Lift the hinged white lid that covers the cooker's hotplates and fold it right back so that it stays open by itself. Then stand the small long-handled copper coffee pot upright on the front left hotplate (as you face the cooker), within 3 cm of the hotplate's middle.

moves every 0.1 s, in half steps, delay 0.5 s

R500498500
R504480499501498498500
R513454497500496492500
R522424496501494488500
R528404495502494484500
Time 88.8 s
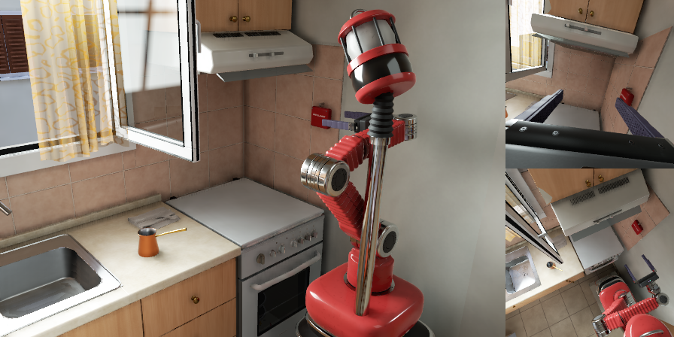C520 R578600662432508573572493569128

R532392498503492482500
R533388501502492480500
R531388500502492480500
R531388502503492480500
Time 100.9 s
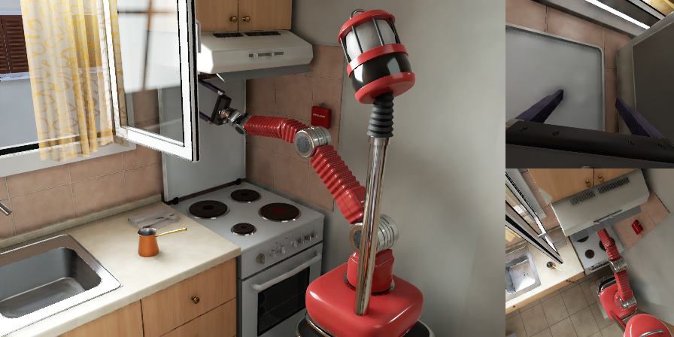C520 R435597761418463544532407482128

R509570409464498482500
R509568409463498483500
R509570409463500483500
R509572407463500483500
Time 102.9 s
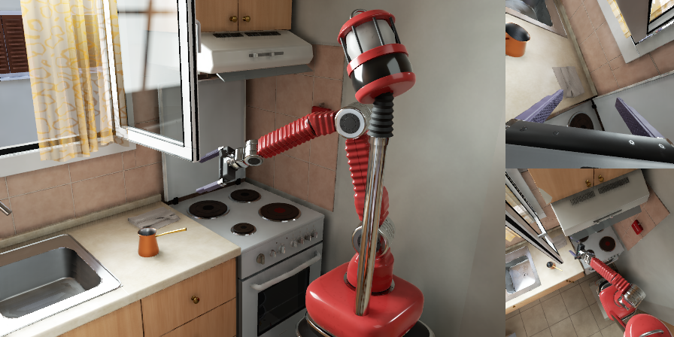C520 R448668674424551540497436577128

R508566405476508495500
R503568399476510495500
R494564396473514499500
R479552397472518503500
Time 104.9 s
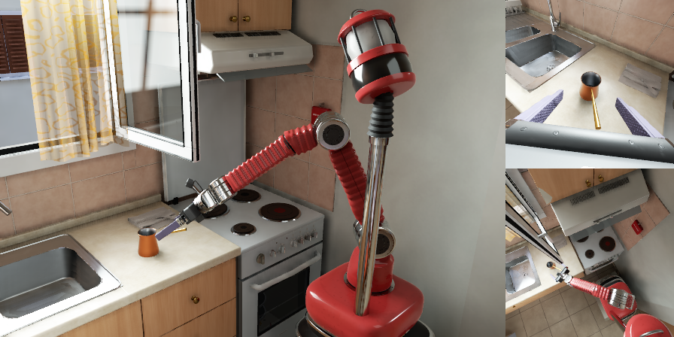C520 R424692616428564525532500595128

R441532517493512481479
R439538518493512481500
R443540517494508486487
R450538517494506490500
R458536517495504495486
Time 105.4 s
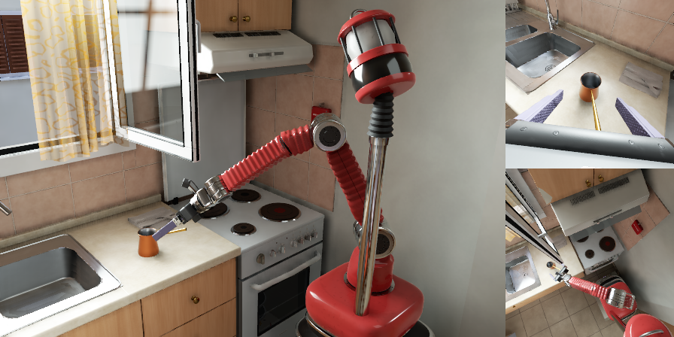C520 R420695617431568526535500594128

R467534514
R472528513500500500500
R481518509
R491506504500500500500
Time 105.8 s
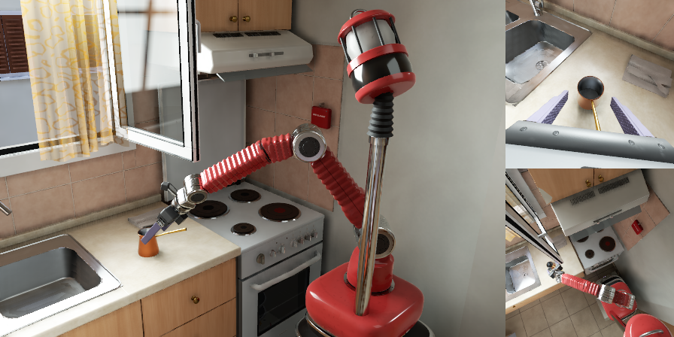C520 R408703621442577527542500591104

R500498500
R500496500500500500462
hold
R500498500
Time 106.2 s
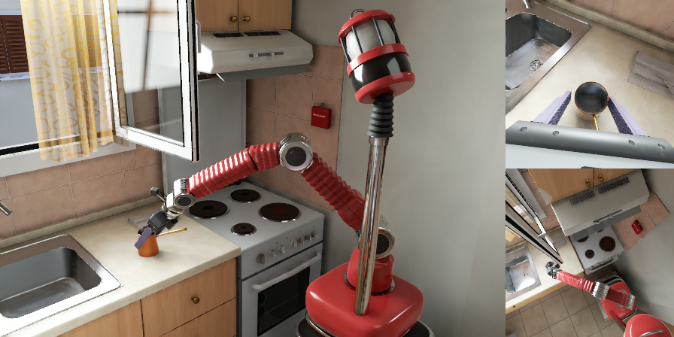C520 R401710624444579527543500590090

hold
hold
hold
hold
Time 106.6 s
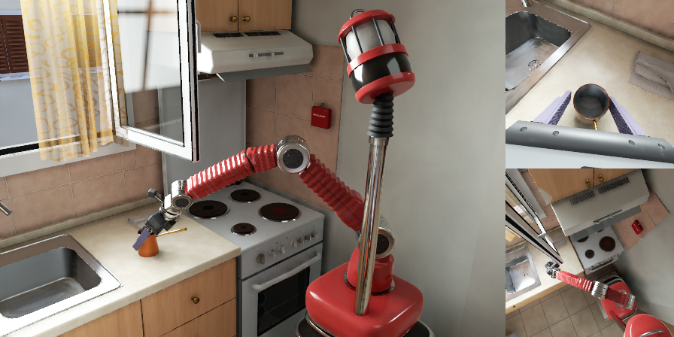C520 R401710624444579526543500590090

hold
hold
hold
R516476494500502500500
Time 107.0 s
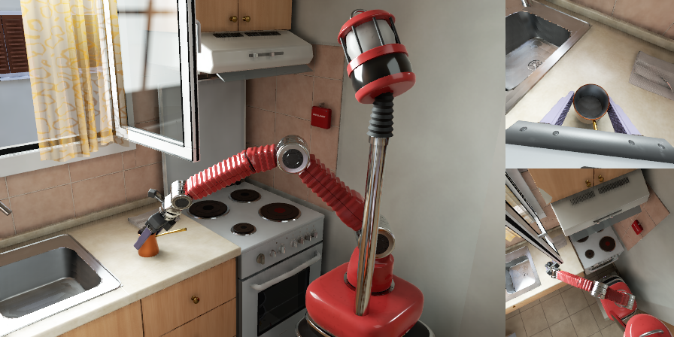C520 R401710624444579527543500590067

R536458491500504500500
R565452499500506500500
R590470513498508499500
R603482531500512500500
R606492546501516498500
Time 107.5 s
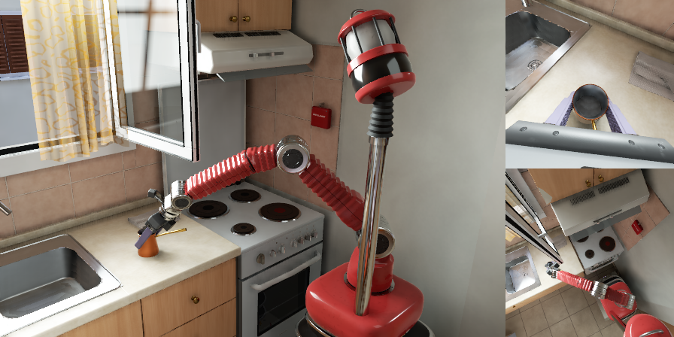C520 R402710624445579527544500590065

R599500561501518498500
R595500568499520498500
R591500575501522498500
R589498577501524498500
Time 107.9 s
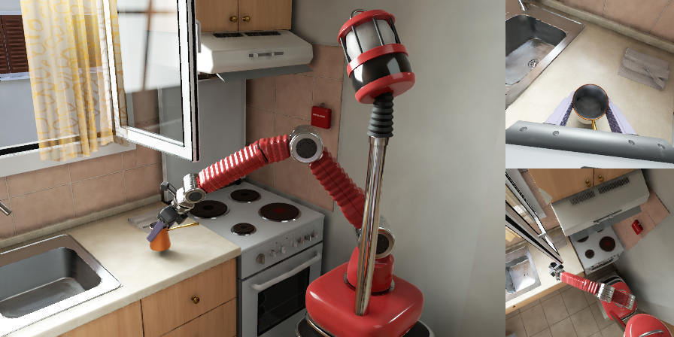C520 R420703627446578531550500587065

R588500579500524500500
R588498580500524500500
R588498580501522498500
R586498578501522498500
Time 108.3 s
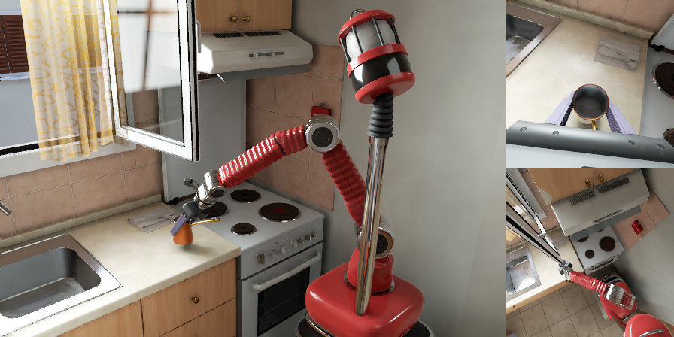C520 R437703639450579536559501580065

R586500578501524498500
R586498578500524500500
R586498578500522500500
R589498577501522498500
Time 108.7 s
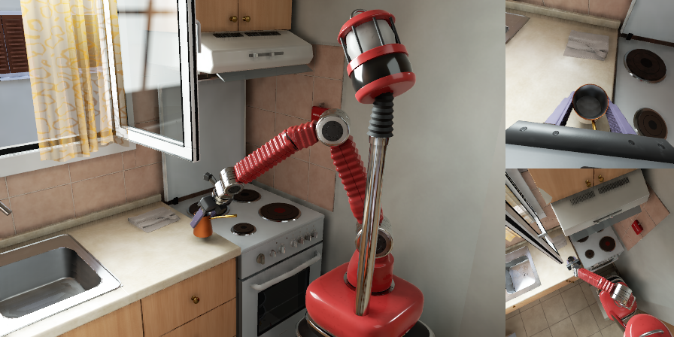C520 R454703656456579544571501570065

R585506574501522498500
R580512570501518498500
R565522556500512500500
R549524539502508501500
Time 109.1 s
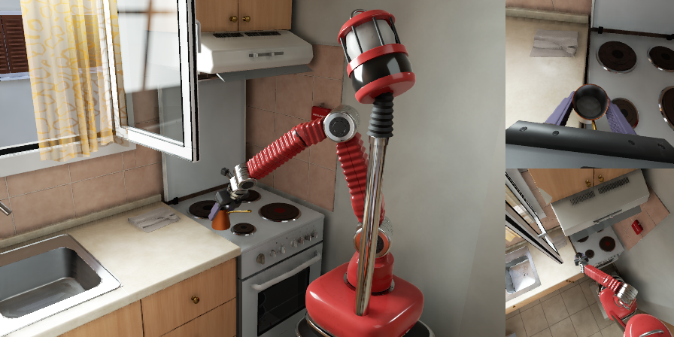C520 R472704672464579550581501558065

R528518518
hold
hold
hold
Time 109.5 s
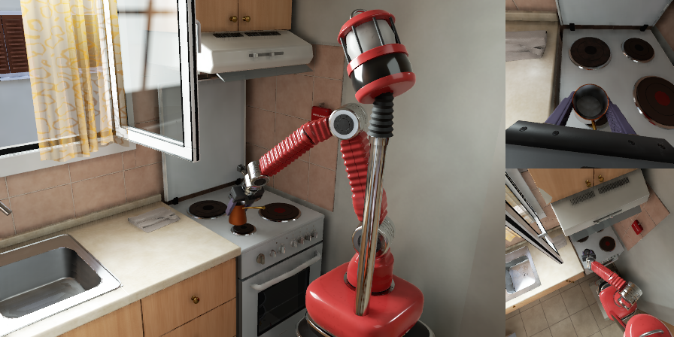C520 R488707686470579553588501548065

R500508500
R501520498
R501526498
R501520498
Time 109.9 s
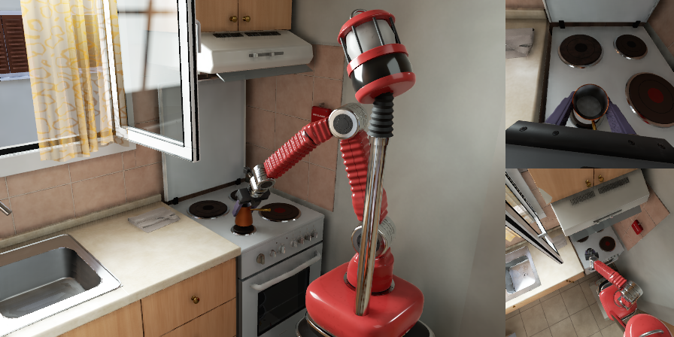C520 R491709688471579555589501546065

R500516500
R500512500
R501508498498500499500
hold
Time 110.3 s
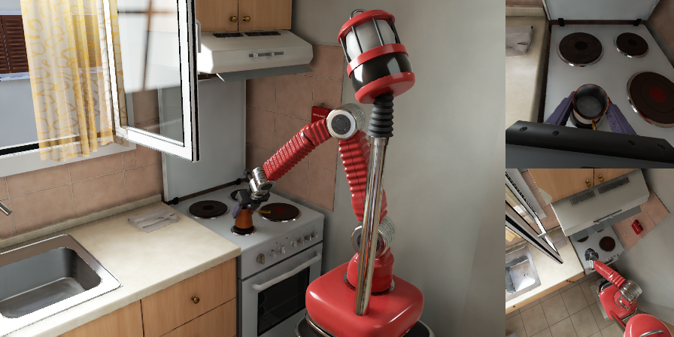C520 R491713688471579555589500546065

hold
hold
R502508501498500499531
hold
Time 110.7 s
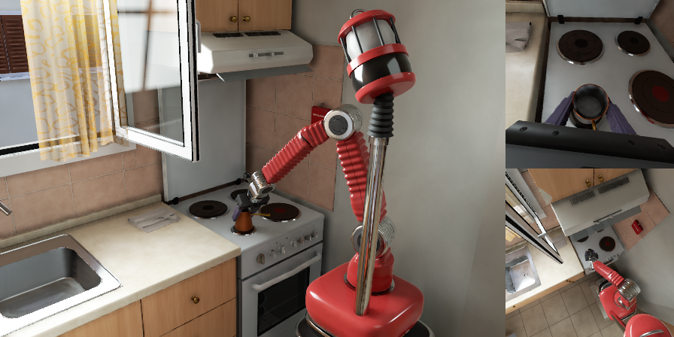C520 R491715688471578555589500546065

hold
R500506500
hold
hold
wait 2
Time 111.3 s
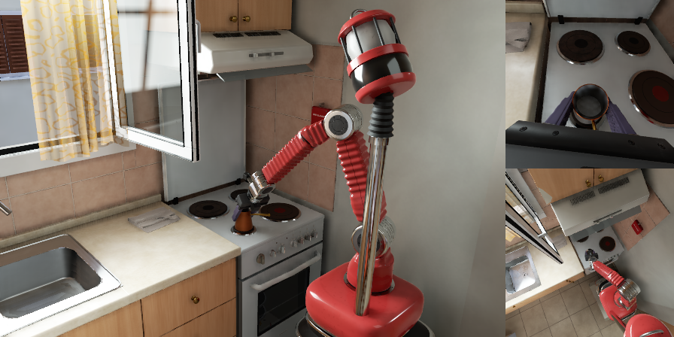C520 R491715688472578555589500546072

R504488493500500500514
R511468482
R517446467501500502515
R523430456
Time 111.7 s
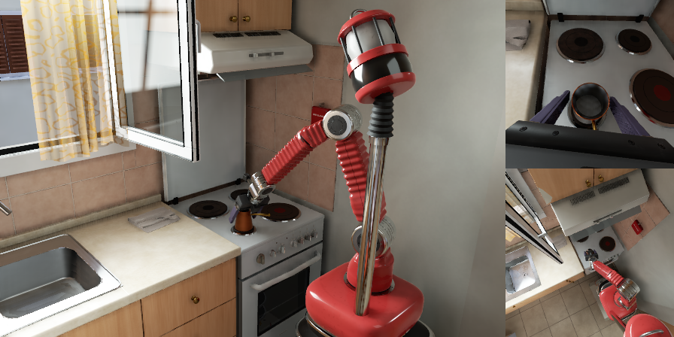C520 R491716688472579555589500546096

R524418451506500502500
R526412451508500502500
R523420455509500505500
R520436464507500504500
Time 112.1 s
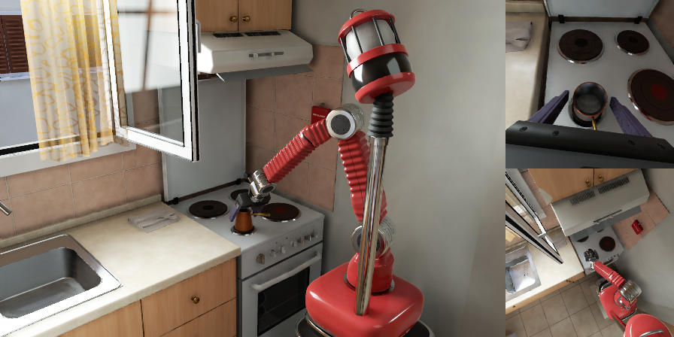C520 R493711685471578555589500546110

R513458477
R505478489502500501500
hold
hold
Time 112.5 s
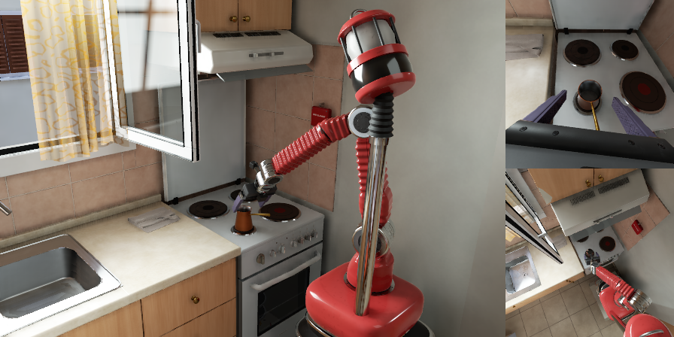C520 R498694675469575559589500546111

hold
hold
hold
hold
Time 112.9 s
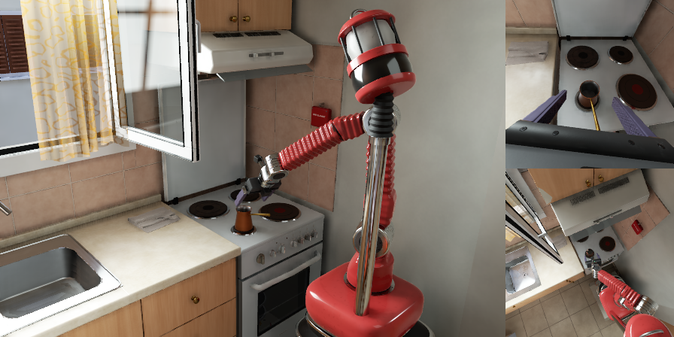C520 R499689672468573560589500546111

hold
hold
hold
hold
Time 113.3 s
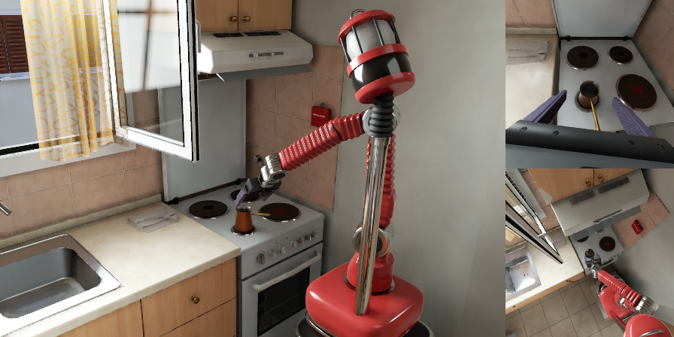C520 R499689672468573560589500546111

hold
hold
hold
hold
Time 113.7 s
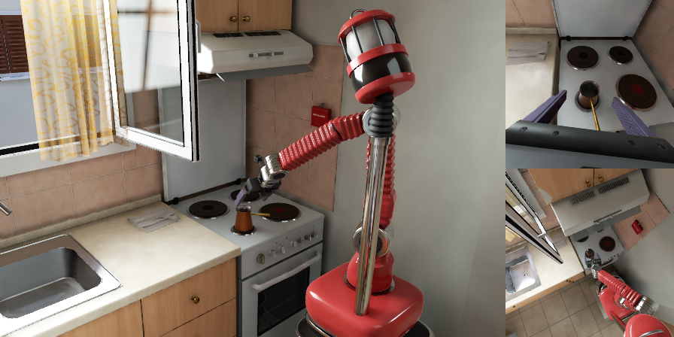C520 R499689672468573560589500546111

done
